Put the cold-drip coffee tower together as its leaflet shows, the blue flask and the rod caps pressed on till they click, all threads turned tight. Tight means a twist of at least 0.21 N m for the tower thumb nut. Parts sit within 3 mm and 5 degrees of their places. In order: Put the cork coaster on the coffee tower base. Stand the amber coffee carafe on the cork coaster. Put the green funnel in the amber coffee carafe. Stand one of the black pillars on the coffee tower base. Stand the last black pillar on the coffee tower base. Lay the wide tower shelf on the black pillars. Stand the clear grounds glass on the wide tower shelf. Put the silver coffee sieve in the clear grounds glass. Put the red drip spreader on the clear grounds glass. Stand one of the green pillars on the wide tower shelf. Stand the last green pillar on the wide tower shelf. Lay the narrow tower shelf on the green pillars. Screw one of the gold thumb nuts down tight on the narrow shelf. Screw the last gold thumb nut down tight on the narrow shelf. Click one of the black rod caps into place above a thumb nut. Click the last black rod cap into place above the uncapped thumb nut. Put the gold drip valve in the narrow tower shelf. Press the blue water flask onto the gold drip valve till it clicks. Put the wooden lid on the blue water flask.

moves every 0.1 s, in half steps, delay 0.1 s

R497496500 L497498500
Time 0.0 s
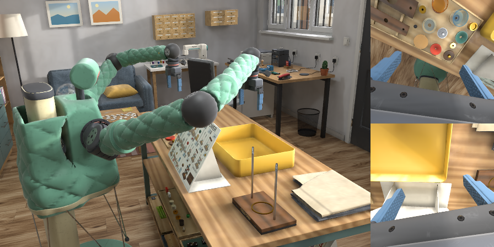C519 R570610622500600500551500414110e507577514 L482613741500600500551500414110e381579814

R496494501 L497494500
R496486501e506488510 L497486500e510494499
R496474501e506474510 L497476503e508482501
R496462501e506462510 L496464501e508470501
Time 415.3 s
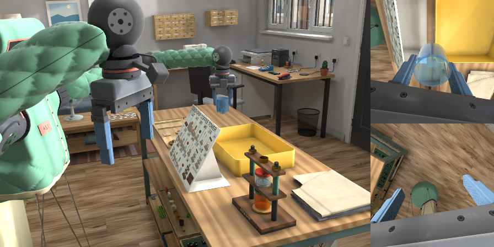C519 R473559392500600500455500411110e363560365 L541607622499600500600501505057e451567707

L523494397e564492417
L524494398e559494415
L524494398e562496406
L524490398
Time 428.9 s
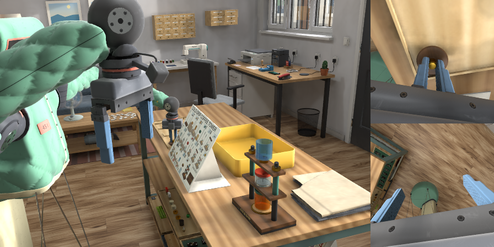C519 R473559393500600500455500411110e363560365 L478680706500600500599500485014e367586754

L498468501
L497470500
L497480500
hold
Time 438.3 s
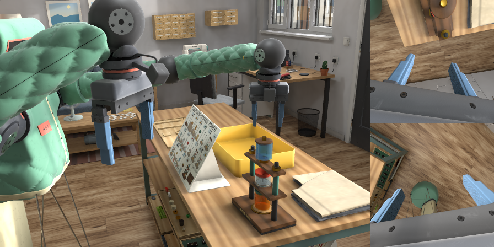C519 R473559392500600500455500411110e363560366 L561589501500600500599500485065e481558598

L496496498
hold
hold
hold
hold
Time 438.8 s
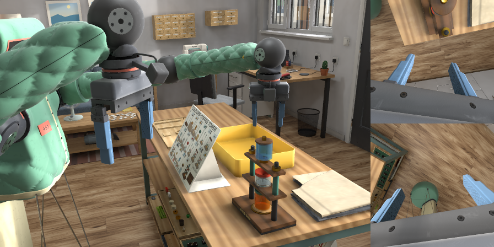C519 R473559392500600500455500411110e363560365 L560589500500600500599500485065e480557597

hold
hold
hold
hold
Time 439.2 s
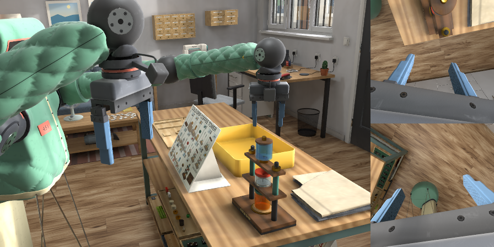C519 R473559392500600500455500411110e363560365 L560589500500600500599500485065e480557597

hold
hold
hold
hold
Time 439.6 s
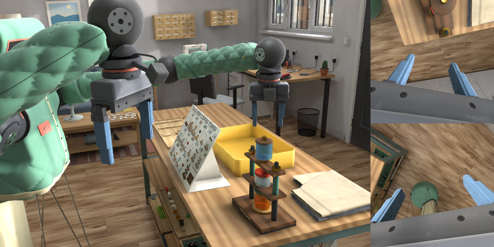C519 R473559392500600500455500411110e363560365 L560589500500600500599500485065e480557597

done
